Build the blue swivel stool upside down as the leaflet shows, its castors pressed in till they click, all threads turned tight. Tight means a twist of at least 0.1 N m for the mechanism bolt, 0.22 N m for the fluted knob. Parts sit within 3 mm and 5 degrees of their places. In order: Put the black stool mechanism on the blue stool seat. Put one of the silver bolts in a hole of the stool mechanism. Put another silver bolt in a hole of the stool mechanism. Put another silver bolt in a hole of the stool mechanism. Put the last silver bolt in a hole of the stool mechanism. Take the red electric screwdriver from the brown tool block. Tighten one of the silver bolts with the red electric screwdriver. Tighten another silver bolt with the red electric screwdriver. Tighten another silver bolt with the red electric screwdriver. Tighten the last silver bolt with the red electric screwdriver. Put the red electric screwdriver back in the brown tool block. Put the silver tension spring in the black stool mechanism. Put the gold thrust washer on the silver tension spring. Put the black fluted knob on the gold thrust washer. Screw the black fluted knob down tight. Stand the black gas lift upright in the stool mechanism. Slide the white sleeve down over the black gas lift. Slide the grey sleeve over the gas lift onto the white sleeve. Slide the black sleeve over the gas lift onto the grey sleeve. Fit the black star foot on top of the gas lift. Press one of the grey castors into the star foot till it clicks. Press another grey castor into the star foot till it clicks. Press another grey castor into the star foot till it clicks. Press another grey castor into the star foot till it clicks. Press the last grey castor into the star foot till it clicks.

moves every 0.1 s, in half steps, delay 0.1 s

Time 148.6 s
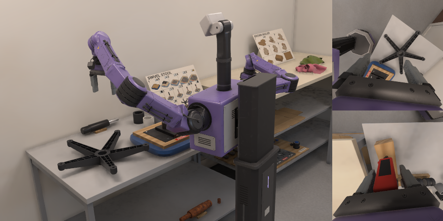C520 R614679822484598512436499424066e656642740 L428613648500600500413500549094e464593581

hold
R500478500
R500454500
R500422500
R497404501e491470518
R493390503
R490390508498502499500
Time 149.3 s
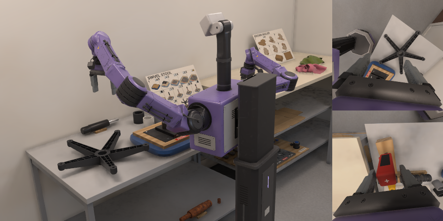C520 R614668822484598512436499424066e655639742 L428613648500600500413500549094e464593581

R480412516499504497500
R475442524497506498500
R477472521
R487490513498502499500
hold
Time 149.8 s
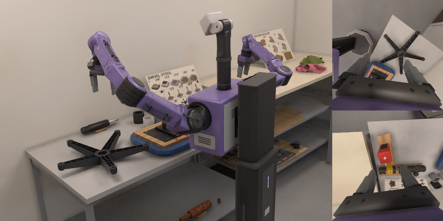C520 R611652825485598512434499425066e649633750 L428613648500600500413500549094e464592580

hold
hold
B500500501
B500500511
B499500528
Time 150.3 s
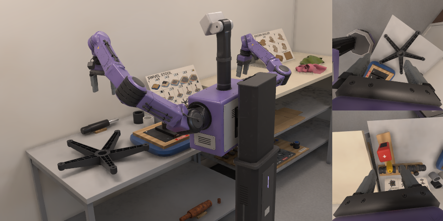C520 R610651826486598511433499425066e648633750 L428613648500600500413500549094e464592580

R497500501 L499500497 B499500546
R496498499 B499500554
B499500550
B499500535
B499500515
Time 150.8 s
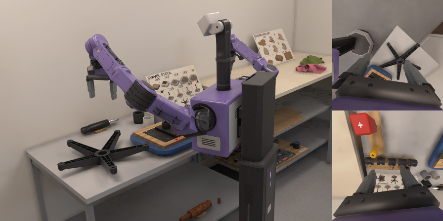C520 R583651830484598509445499416066e632633761 L429613627500600500407500536094e475592566

R507500501
hold
hold
R499500499
R499500499
